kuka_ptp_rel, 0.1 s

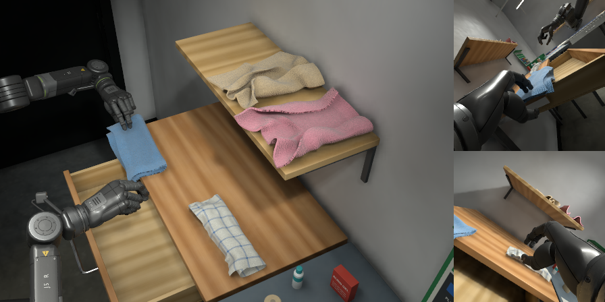R joints 47 49 -56 138 -13 -69 69, 501 -126 901, 69 13 -71, 70 12 71, 22, tips 15 28 124, 23 65 125, 6 66 126, -10 40 66, -21 39 59. L joints 68 34 -43 22 -48 98 75, 589 298 779, 10 -66 -74, -10 74 -67, 46, tips 15 -17 124, 24 -77 125, 6 -77 125, -10 -40 66, -21 -39 60. Torso joints 190. Base. Camera 348 -911 1771, 32 66 -68, 89 -45 -1

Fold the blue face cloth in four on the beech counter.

R: GRIP(22.4)
L: GRIP(37.7)
L: SET_thumb({thumb_x 0.0, thumb_y -3.0, thumb_z 0.0})
L: SET_index({index_x 0.0, index_y 2.0, index_z 0.0})
L: SET_middle({middle_x 0.0, middle_y 2.0, middle_z 0.0})
